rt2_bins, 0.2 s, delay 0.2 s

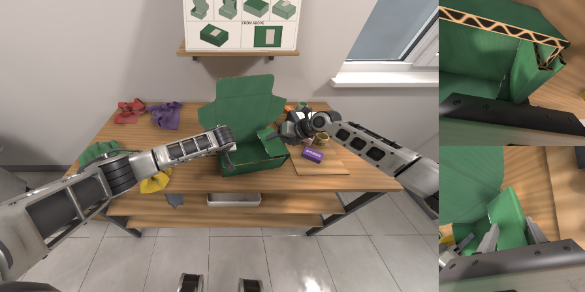R 589 -194 80, 41 43 -80, 14 -90 -41, 57. L 542 42 28, 46 13 -88, -26 96 0, 9. Base. Head 4 47. Camera 118 5 529, 68 5 -73, 7 -100 0

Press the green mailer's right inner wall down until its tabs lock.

0 130 128 123 97 127 137 196 128 128 128 128 128 128 238 128 128 128 128 128
